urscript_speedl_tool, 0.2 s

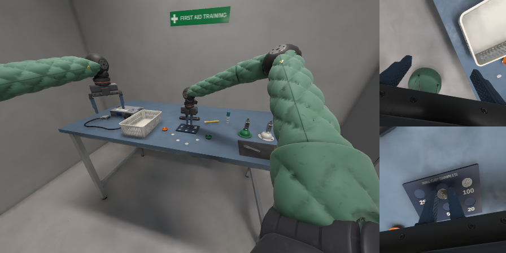R -2 401 839, 0 100 0, 94 0 -33, 19. L -415 223 632, 0 100 0, 81 0 58, 110. Camera 441, 0 46 89, 100 0 0

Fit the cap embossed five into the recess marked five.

speedl(in_tool([0.002, -0.002, 0.025, 0.00, 0.00, 0.00]), a=5) # right
rq_move(220) # right
speedl(in_tool([0.002, 0.002, 0.002, 0.00, 0.00, 0.00]), a=5) # left
rq_move(0) # left
